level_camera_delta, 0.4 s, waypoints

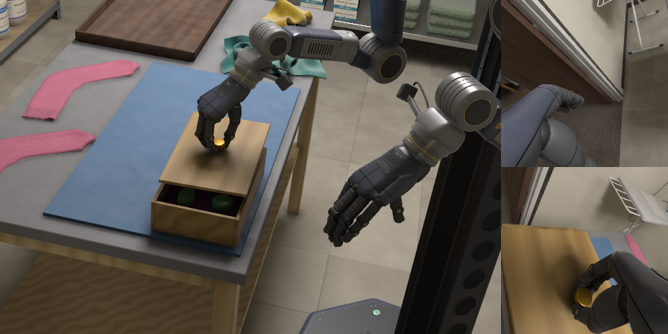R 10 895 1363, 1 100 0, -85 1 -53, 12, tips 15 33 124, 24 61 126, 6 59 125, -10 43 56, -22 41 51. L 238 741 939, 0 100 0, 93 0 37, 96, tips 15 12 123, 21 -106 124, 4 -106 125, -13 -107 122, -28 -104 102. Base. Camera 1025, 5 57 82, 100 -8 0

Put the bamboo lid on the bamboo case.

R495513471502503496488t502522492i497486495m500491496r500500500l500500500 L500500500500500500500 B500500500
